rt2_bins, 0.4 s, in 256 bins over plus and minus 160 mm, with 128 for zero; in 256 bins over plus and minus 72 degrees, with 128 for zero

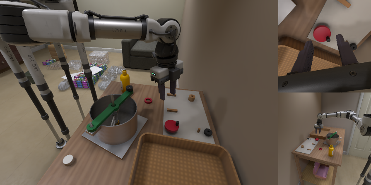R 795 -18 163, 15 4 -99, 44 89 10, 42. Base. Camera 901 -421 463, -40 70 -59, 87 50 0

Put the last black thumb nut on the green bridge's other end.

0 183 135 97 123 120 154 157 128 128 128
